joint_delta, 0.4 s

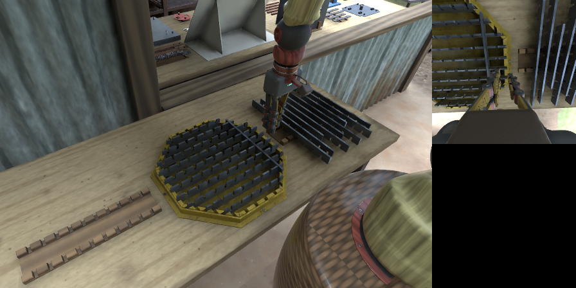R joints 15 40 -2 125 -1 16 -19, 497 -125 112, 0 -1 -100, 9 -100 1, 18. Torso joints 382. Base. Camera 13 376 662, 61 -38 -69, -50 -86 3

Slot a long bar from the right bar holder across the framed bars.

R607483502492501523387500 B500500500
